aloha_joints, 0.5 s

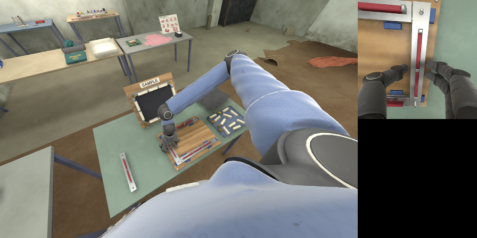R joints 80 34 -118 125 -65 -26 79, 490 -120 45, 1 3 -100, -14 99 3, 43, tips 0 -33 176, 15 32 178, -15 32 178. Torso joints 914. Base. Camera 126 -35 872, 56 -23 -80, -39 -92 0
[1.396, 0.589, -2.054, 2.174, -1.127, -0.453, 1.374, 0.28, 0.000, -0.033, 0.176, 0.015, 0.032, 0.178, -0.015, 0.032, 0.178, 0.914, 0.000, 0.000, 0.000]

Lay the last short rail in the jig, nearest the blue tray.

[1.443, 0.430, -2.005, 2.194, -1.207, -0.389, 1.575, 0.31, 0.000, -0.035, 0.176, 0.015, 0.034, 0.178, -0.015, 0.034, 0.178, 0.914, 0.000, 0.000, 0.000]
